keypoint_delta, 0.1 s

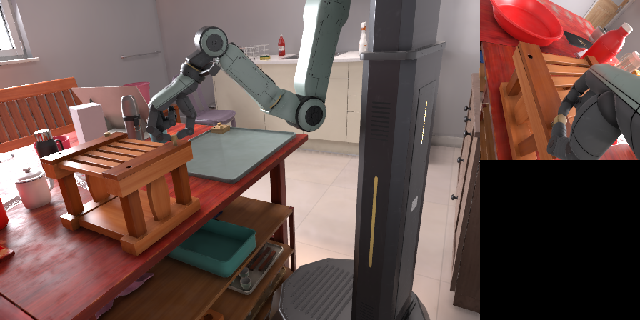R -192 248 811, -2 100 -1, -97 -2 -22, 4, tips 22 39 128, 24 70 130, 8 54 76, -14 52 67. Base. Camera 469, -3 36 93, 100 9 0

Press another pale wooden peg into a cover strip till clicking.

R500505500496500500504500502t501505498i501494497m500499501r500500500 B500500500
